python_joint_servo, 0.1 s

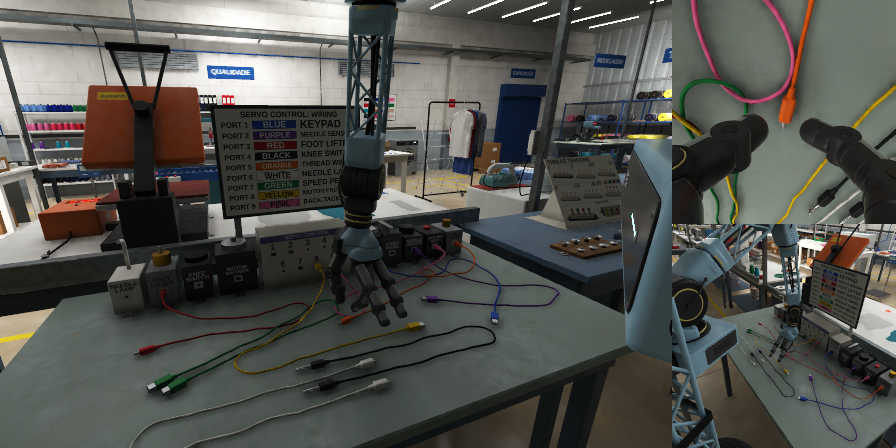R joints 12 56 -6 115 -126 -17 -62, 602 -118 59, 3 15 -99, -99 11 -2, 24, tips 0 -24 176, 30 125 156, 0 22 178, -30 125 157. Torso joints 713. Camera 196 412 451, 61 -73 -30, -77 -64 -1
arm.servo_j([0.206, 0.974, -0.099, 2.003, -2.191, -0.292, -1.084])
arm.gripper.move(0.024)
arm.move_thumb(0.000, -0.024, 0.176)
arm.move_index(0.030, 0.125, 0.156)
arm.move_middle(0.000, 0.022, 0.178)
arm.move_ring(-0.030, 0.125, 0.157)
torso.move(0.713)

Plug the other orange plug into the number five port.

arm.servo_j([0.200, 0.987, -0.096, 1.998, -2.186, -0.288, -1.081])
arm.gripper.move(0.021)
arm.move_thumb(0.000, -0.022, 0.175)
arm.move_index(0.030, 0.124, 0.157)
arm.move_middle(0.000, 0.020, 0.177)
